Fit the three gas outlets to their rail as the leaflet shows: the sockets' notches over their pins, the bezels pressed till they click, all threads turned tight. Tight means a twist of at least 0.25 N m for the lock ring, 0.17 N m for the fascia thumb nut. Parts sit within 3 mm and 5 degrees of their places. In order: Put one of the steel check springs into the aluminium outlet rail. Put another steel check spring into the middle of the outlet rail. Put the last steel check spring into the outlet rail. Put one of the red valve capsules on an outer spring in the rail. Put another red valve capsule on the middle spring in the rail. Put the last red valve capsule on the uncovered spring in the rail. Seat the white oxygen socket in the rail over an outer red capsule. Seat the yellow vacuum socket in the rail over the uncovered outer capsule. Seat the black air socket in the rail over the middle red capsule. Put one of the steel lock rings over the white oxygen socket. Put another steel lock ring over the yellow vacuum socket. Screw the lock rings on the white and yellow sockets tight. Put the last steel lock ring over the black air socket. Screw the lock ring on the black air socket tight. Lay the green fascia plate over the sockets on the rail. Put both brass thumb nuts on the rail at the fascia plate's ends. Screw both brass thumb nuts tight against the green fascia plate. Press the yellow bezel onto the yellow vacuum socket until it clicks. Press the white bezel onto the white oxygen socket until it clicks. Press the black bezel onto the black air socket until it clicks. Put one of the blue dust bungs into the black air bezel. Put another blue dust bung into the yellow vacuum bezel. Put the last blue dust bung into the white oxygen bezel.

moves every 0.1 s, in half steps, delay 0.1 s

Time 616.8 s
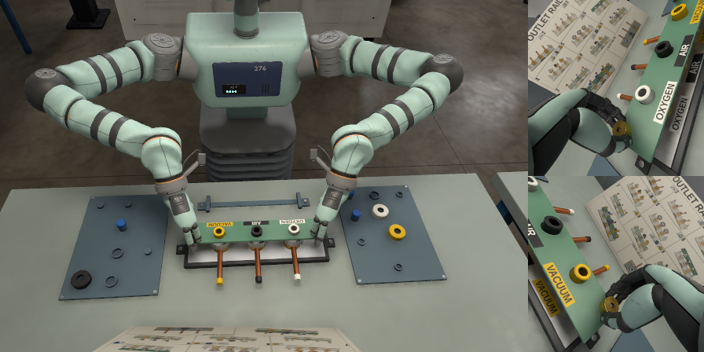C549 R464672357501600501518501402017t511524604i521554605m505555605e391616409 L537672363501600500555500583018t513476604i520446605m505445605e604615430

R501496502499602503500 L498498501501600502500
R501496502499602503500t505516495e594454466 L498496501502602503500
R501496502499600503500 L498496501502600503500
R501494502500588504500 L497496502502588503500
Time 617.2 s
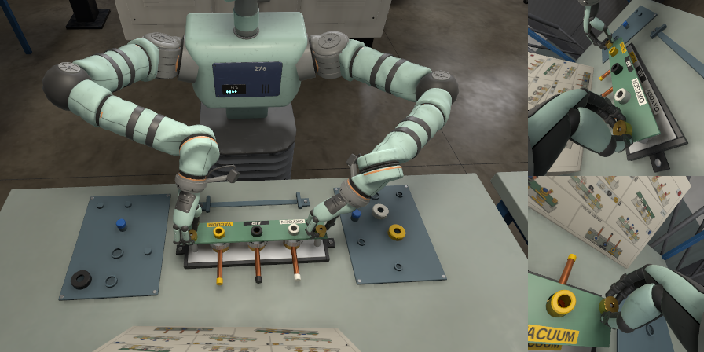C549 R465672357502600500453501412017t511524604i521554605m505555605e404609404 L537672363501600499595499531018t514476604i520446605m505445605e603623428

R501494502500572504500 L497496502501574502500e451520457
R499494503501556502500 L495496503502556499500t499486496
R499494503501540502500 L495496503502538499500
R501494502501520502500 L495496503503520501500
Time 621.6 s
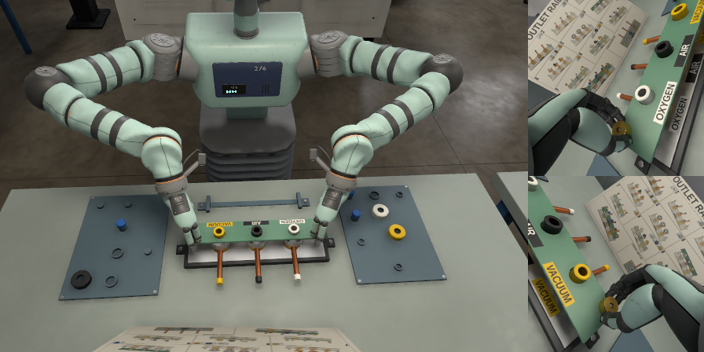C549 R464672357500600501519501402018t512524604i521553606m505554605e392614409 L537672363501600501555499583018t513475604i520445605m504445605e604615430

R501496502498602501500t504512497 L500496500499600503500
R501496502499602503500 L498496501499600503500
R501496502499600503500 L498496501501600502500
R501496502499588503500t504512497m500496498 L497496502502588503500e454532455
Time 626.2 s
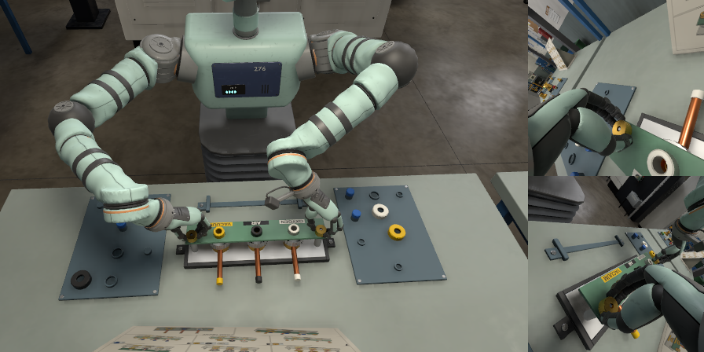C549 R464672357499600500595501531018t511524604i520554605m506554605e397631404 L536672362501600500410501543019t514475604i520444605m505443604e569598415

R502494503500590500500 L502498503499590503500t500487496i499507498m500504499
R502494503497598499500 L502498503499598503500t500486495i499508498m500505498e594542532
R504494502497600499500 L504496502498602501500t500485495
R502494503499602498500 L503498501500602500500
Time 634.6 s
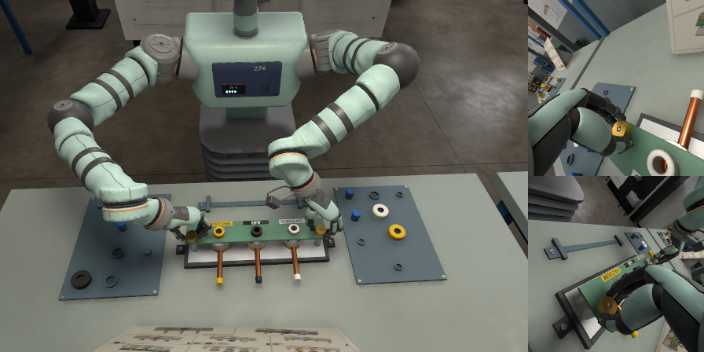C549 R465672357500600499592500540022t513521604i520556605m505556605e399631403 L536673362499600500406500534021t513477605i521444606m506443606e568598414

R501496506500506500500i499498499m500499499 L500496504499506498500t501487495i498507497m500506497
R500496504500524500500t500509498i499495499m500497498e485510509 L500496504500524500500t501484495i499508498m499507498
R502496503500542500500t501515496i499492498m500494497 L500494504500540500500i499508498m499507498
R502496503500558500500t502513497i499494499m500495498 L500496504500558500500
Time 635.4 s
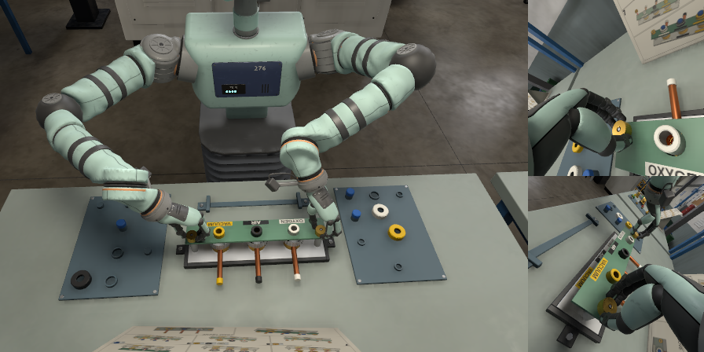C549 R465672357499600500599501486018t511523604i520554605m505553605e389629409 L536673362501600500438500578018t513475604i521446605m504444605e581602418

R501496506500602500500 L502496503498602501500
R501496506499602498500 L502496503498602501500
R503498505499602498500 L501496502501602502500
R503496505498602501500 L501496502501602502500
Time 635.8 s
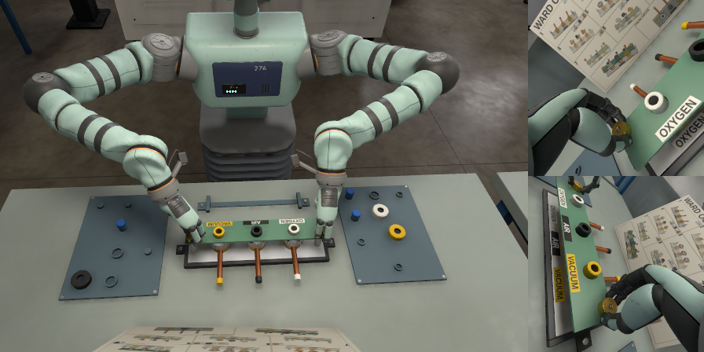C549 R465672357500600501554501416018t511523604i520553605m506554605e388618412 L536673363501600500520499598018t513475604i520446605m504444605e602613429

R503496505499602503500 L503496501499602503500
R502498503500602500500t506515496m499492497 L503496501499602503500
R505498504498602501500e593452465 L500496500499602503500i499507498
R505496504499602503500 L500496500499602503500
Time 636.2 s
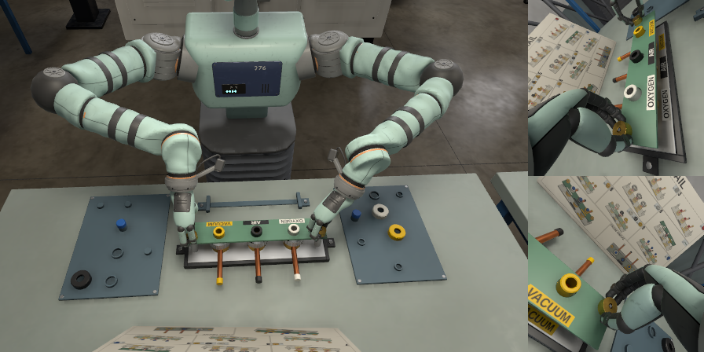C549 R464672357501600501490501401018t511524604i521554605m505554605e397613407 L537673363501600500577499564018t513476604i520446605m504445605e604618430

R504496502502596503500 L498496501502594503500
R504496502501582502500 L498494501502580503500
R502496503499564503500 L496494500501564502500
R502496503499546503500 L497494502500548500500
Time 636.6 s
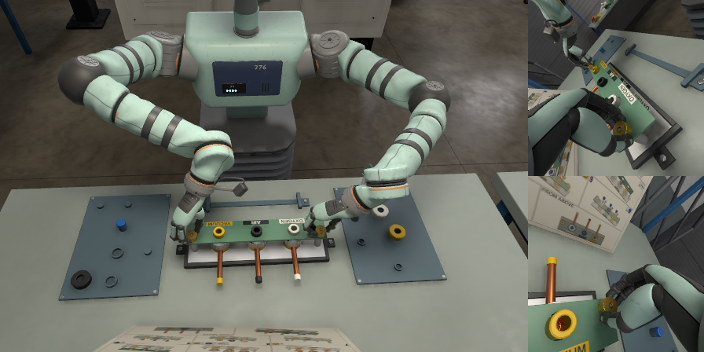C549 R465672358501600500424501435017t512524604i520554606m505554605e419602402 L537673363499600500600501495018t514476604i520446605m504445605e596629421

R504496502501528502500t503507499i499495499m500496499 L497494502500530500500t499492498i499504499m500503499
Rt499500500i500499500m500499500 L497494502500510500500t499500500i500501500m500499500
R501496502500490500500t500499500i500501500m500501500 L497494502500488500500t500501500i500499500
R501496502500466500500t500498500i500501500m500501500 L497496502502466499500t499501500i500498500m500498500
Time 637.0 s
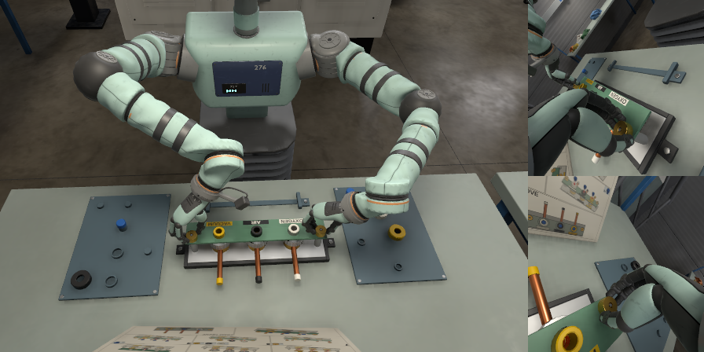C549 R465672358500600500414500448019t512524604i521556606m504555606e422601402 L537673363499600500598501478020t515478605i520446605m504445605e594629419

R501496502500440500500t500498500i500502500m500502500 L499496503502442499500t500501500i500497500m500497500
R501498502500416500500t500497500i500502500m500502500 L499496503500416500500t500502500i500497500m500497500
R499498503500404500500t500495500i500506499m500505499 L498498504500402500500t500504500i500495500m500496500
R498498504500400500500i499505499m501505499 L498496504500398500500t499504500m501497500
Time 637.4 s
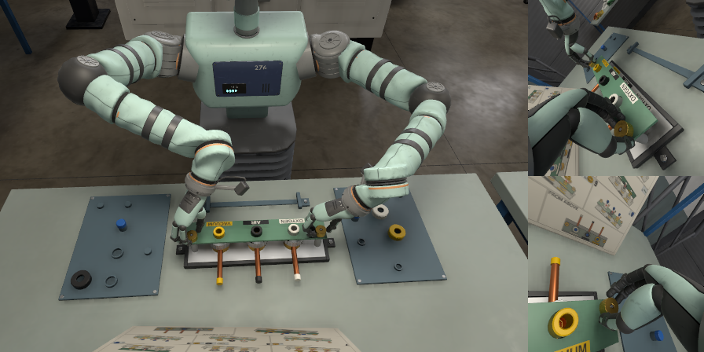C549 R465672357500600501443500418024t512522604i521557606m504558606e412605403 L537673362500600500598500519024t514479605i520443605m504442605e601627425

R495498503500398500500t501497500i499503499 L498496504498398501500m501497500
R497498502499398498500t501498500m501501500 L498496504498398501500i500498500
R497498502501398497500 L499496503500398500500
R496498500501396497500m500499500 L498496501500398500500e464462475
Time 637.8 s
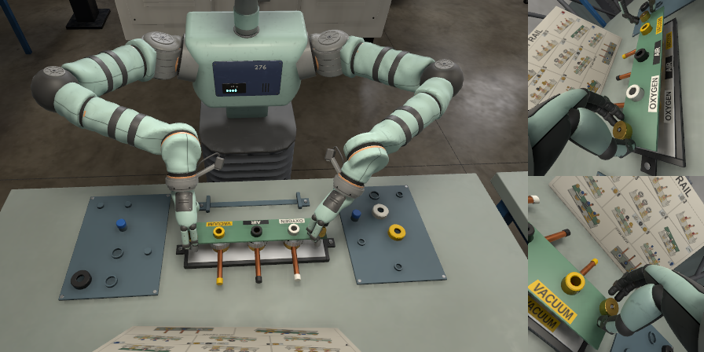C549 R465672358499600500525501403032t512518604i520562605m505563605e390616410 L537673363500600501549499587032t513483605i520439605m505439605e603614430

R497498499499396498500 L500496500497396499500
R500498500499398498500 L500496500498396497500
R500496500502400499500 L500496500499396498500
R500496500502398499500 L500496500499396498500
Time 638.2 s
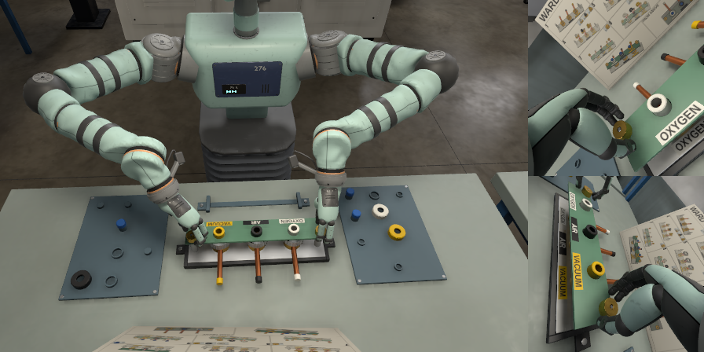C549 R465672358498600499581501441032t513517604i520562605m505562605e386622412 L536673363499600500483499599032t513483605i520438605m505438605e595608424

R501496502503396498500t500505500i500496500m500495500 L501496502500396496500t500494500i500505500m500504500
R502498503503398498500i500491500 L501496502501398495500
R504496502501410497500i500494500m500495500e567518460 L501494502501410497500i500505500m500504500
R504496502502428499500t500504500m500495500 L501494502501430497500t499495500i500505500m500504500e423478486
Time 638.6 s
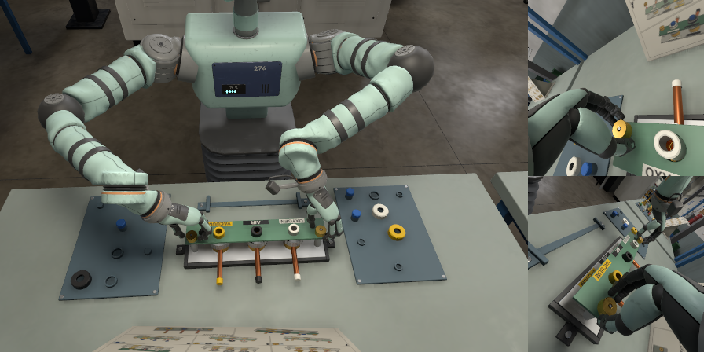C549 R464672357499600499599501514026t513520604i520558605m505559605e394630406 L536673362499600500419499559026t513479605i520442605m505441605e575601416

R503496505501454502500t500504500i500501500m500495500 L502494503501454497500i500505500m500505500
Rt500501500i500499500m500499500 Lt500498499i499501500m500501500
Rt500508498i500496499m500498498 L500496504499498498500t501492498i499503499m500503499
R502496503500502500500t501513496i499493498m500496497 Lt502485495i498506498m500506497
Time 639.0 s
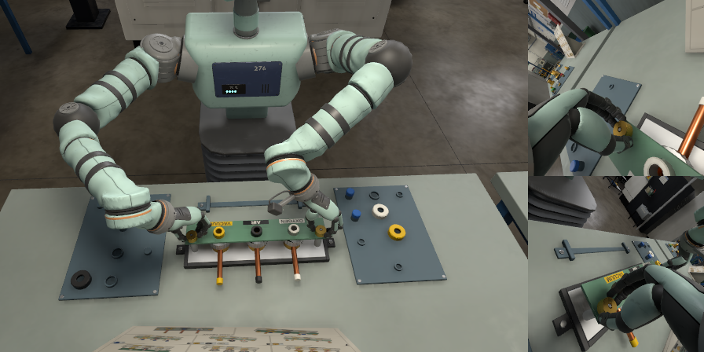C549 R465672357500600500588500548021t513522605i520556605m505555606e402631402 L536673362500600500404500526021t512477605i521445606m506443606e565597414

Rt500508498i499496499m500498499 Lt502485495
Rt500509497m500497499 Lt502484495i499509497m499508497
Rt500510497i499496499
Rt501511497i500494499m500495499
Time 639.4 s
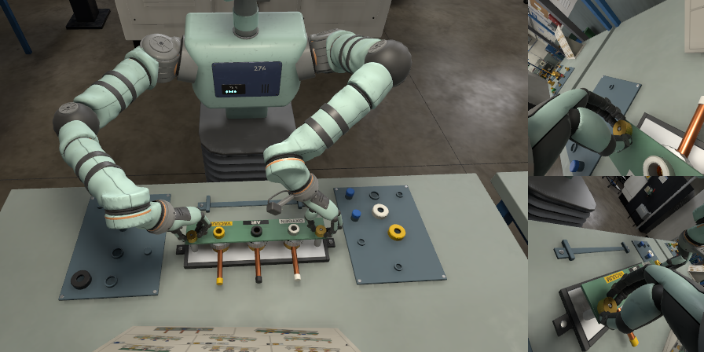C549 R465672357500600500588500547019t513523604i520555605m505554605e401631402 L536673362501600500404501527018t513475604i521445605m505444605e564597414

Rt501512497 Lm500508497
Rt501514496i499493498m500495498 L503494505
Rm500495498
hold
Rt501515496
hold
R503496505500502500500t501516495i499493498m500495498 L502494503500502500500
R503496505500516500500 L502494503500516500500
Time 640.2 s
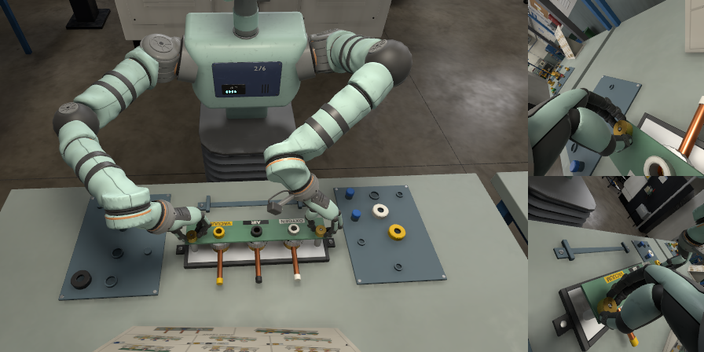C549 R465672357500600500588500547018t513523604i520554605m505554605e401631402 L536673362501600500404501527018t513475604i521445605m506444605e565597414

R502496503500532500500 L502494503500532500500
R503496505500548500500 L502494503500548500500
R502496503500566500500 L502496503500564500500
R502496503500582500500 L502496503499582503500
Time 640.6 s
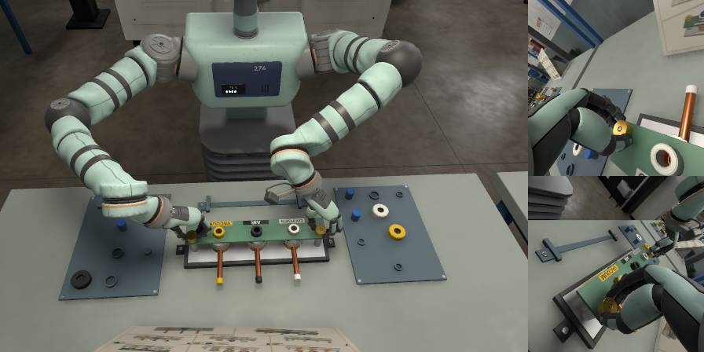C549 R465672357500600500598500519018t512523604i520554605m506554605e396630405 L536673362501600500416501554018t514475604i521445605m505444605e570598415

R502496503500594500500 L502494503499596503500
R502496503498600501500e468450529 L502496503500600500500
R502496503498602501500 L502496503500602500500
R502496503499600498500 L501496502499602503500
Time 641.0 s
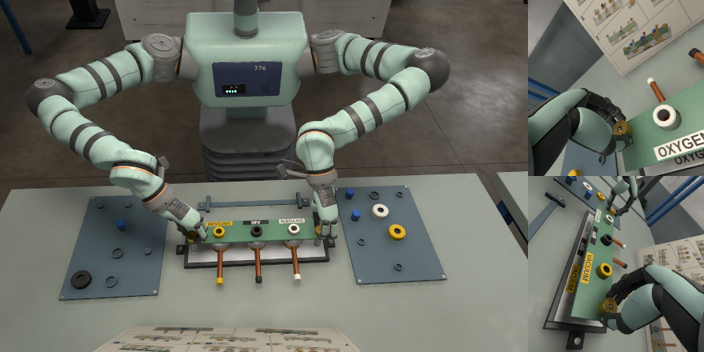C549 R465672357499600500587501450018t511523604i520554605m506554605e387623411 L536673363501600500472500596018t513475604i521445605m505444605e589605421

R502496503499600498500 L501496502499602503500
R502496503500602500500t505515496m499493498 L501496502501602502500
R502496503498602501500 L501496502501600502500
R502496503498602501500 L501494502499600503500
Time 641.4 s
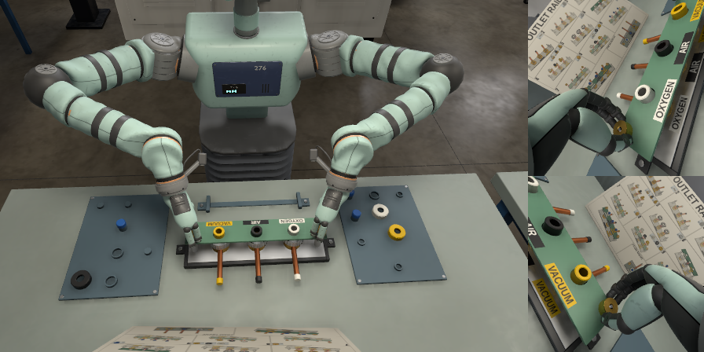C549 R465672358500600501528501404018t510524604i520554605m505555605e389614411 L537673363502600500547499588018t514475604i521445605m505444605e603613429

R502496503499602503500 L500494500500602504500
R501496502499604503500 L498496501502602503500
R501496502499600503500 L498494501502600503500
R502494503500588504500 L497494502502588503500
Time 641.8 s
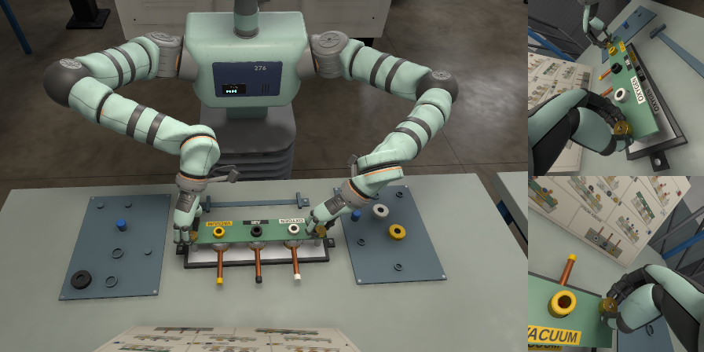C549 R465672357501600500445501416018t512524604i520555605m505555605e410605403 L537673362501600500598499522018t514475604i521445605m505445605e601625425

R502494503502574503500 L497494502501572502500
R502494503501554502500 L496494505501554502500
R502494503499538503500t504510497i499494498m500494497 L496494505501538502500t499488496i498507498m500505498
Rt501503499i500498499m500498499 L496494505500520500500t500496499i499502499m500502499
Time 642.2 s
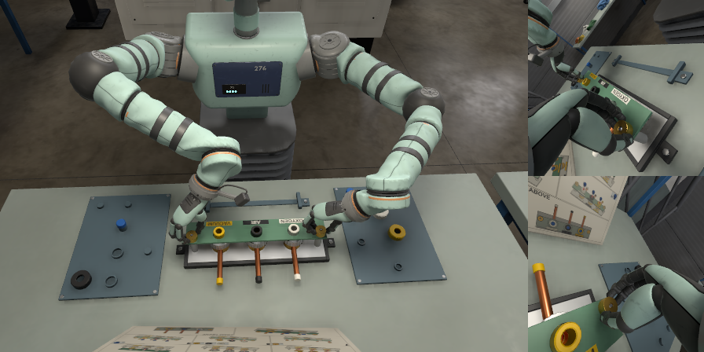C549 R465672357500600500415500447018t512524604i520555605m505555605e423600402 L537673362499600500598501479018t514475604i521445605m505445605e594629419

R502494503501500502500t500499500i500501500m500501500 L498494504500500500500t500501500i500499500m500499500
R499494503500478500500t500498500i500501500m500501500 L498494504502478499500t500501500i501498500m500498500
R499496503500454500500t500498500i500501500m500501500 L498496504502456499500t500501500i501498500m500498500
R499498503500428500500t500497500i500502500m500502500 L498496504500428500500t500502500i500497500m500498500
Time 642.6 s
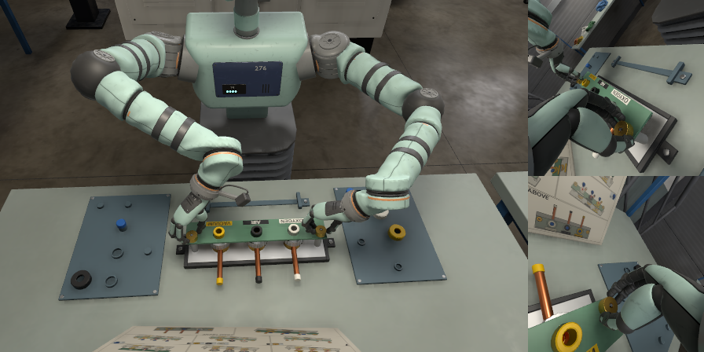C549 R465672357500600500424500435022t512523604i520557605m505558606e419601402 L537672362500600500600500494023t514478605i521443605m505443605e597629421

R499498503500408500500t500495500i500504500m500504500 L499496503500408500500t500505500i500496500m500495500
R498496504500400500500i500504500m500504499 L499496503500400500500t499505500m500497500
R497496502500398500500m501504499 L498496504498398501500i499497500m500497500e521444531
R496498500500398500500t501498501m500501500 L498498504498398501500
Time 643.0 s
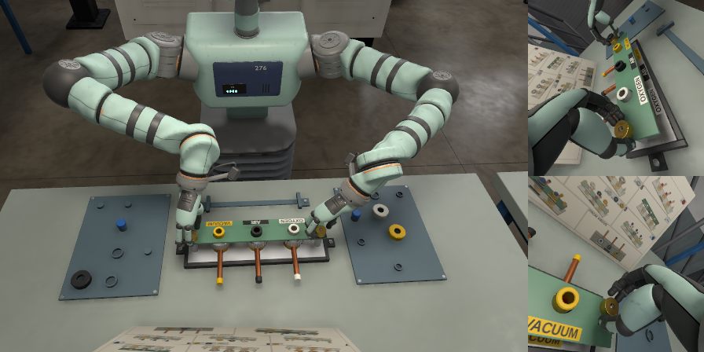C549 R465672358499600501487501401030t512518604i520561605m505562605e400610406 L537672363501600500578499562031t514482605i521439605m505439605e605620430

R496498500499398498500 L498498504498398501500
R498498501501398497500 L498496501500398500500
R498498501502398499500m500499500 L498496501500396500500
R497498499501398497500 L500498500499396498500
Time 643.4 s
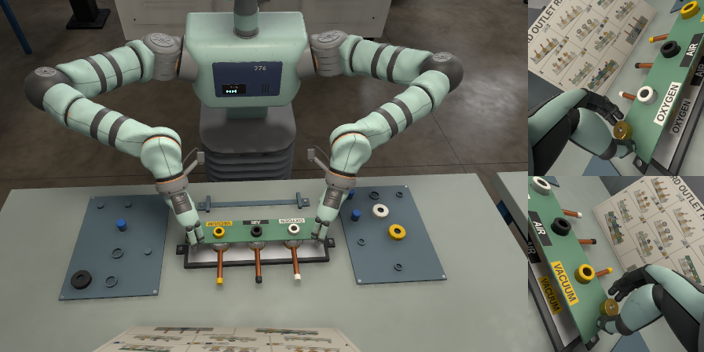C549 R465672358499600501552501414032t513517605i520562605m505562605e389616411 L537672363500600501522499597032t513483605i520438605m505438605e602612429

R497498499501398497500 L500496500498396497500
R499498498501398497500 L500496500498396497500
R500496500501398497500t500504500i500498500m500497500 L500496500498398497500t499496500i500502500m500502500
R502496503502398499500t500506500i500495500m500495500 L501496502501398497500t499494500i500504500m500504500
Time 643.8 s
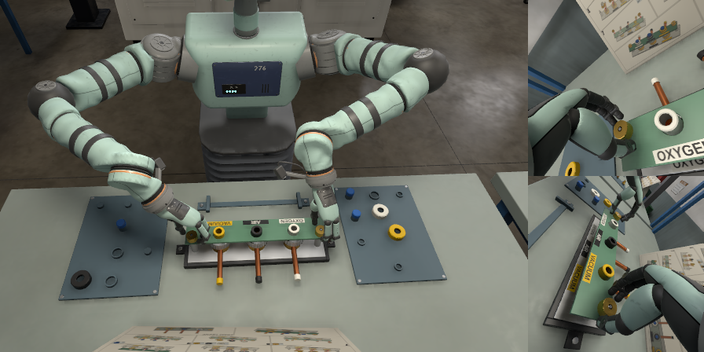C549 R465672357499600500597501475032t513517605i520562605m505562605e387624411 L536673363499600500447499585032t513483605i520438605m505438605e588605421

R502496503502400499500t500506500e567524457 L502496503501400497500m500504500
R504496502502418499500t500506500i500495500m500495500 L502494503500418496500t500495500i500504500m500504500
R505496504500442500500t500501500i500495500m500495500 L501494502501442497500t500496500i500504500m500504500e429482487
R503496505500470500500t500503499i500499500m500499500 L502494503501470497500t500501500i500504500m500504500
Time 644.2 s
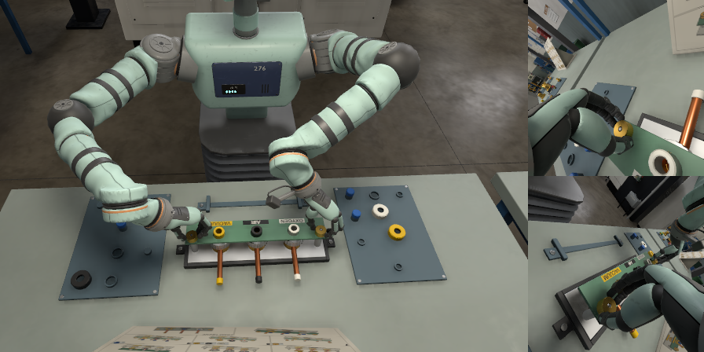C549 R465672357501600500592500540021t513522605i520556605m505556605e398630403 L536673362500600500406500535023t512477605i520443605m505443605e569599414

R503496505501494502500t500509497i499498499m500498498 L500494504499494498500i500504500m500502500
R502496503501516502500t501516495i499496498m500496497 L500496504500516500500t501493498i500502499m500502499
R502496503500532500500t501518494i499494498m500494497 L500496504500532500500t501486496i499504498m500505498
R503496505500550500500t501517495 L502496503500550500500t502482495i499507498m500507497
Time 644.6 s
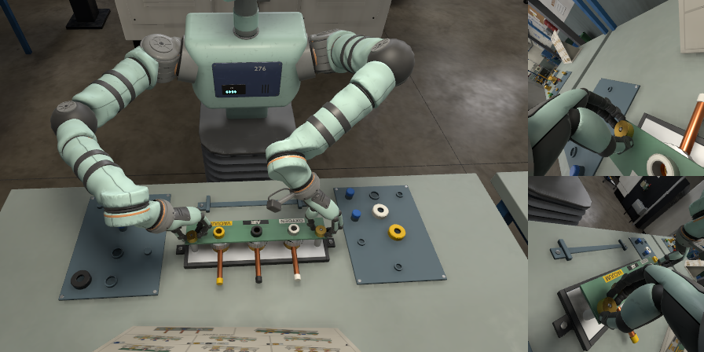C549 R464672357500600500593500536018t513524604i520555605m505554604e399630403 L536672363501600500408501538020t513476604i520444605m505444605e567597415

R503496505500566500500 L501496502500566500500t501485495i499508498
R503496505500582500500t502516495 L502496503500582500500
R504496502500596500500t503516495e457460533 L504498502501594502500m500508497
R504496502500602500500 L503498501501600502500t501486496
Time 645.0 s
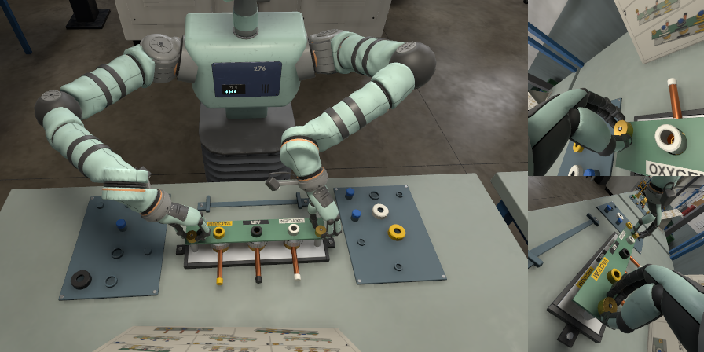C549 R464672357499600500599501487018t511524604i520554605m505554604e390628408 L536672363501600500438500579018t513475604i520444605m505444605e579600417

R502496503500602500500 L501496502499602503500
R502496503499602498500 L501496502499602503500
R504496502499602498500 L501498502499602503500
R504496502499602498500 L501498502501600502500
